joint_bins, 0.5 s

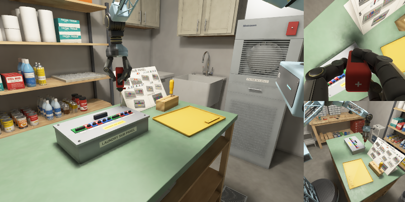R joints -15 58 -39 73 36 62 113, 875 -92 255, -1 -3 -100, -76 -65 3, 35, tips 0 -26 174, 30 5 177, 0 32 177, -30 1 177. Torso joints 706. Camera 252 626 424, 47 -82 -31, -86 -50 1

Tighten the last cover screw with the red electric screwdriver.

128 128 128 128 128 128 128 34 128 128 128 128 128 128 128 128 128 128 128 128 128
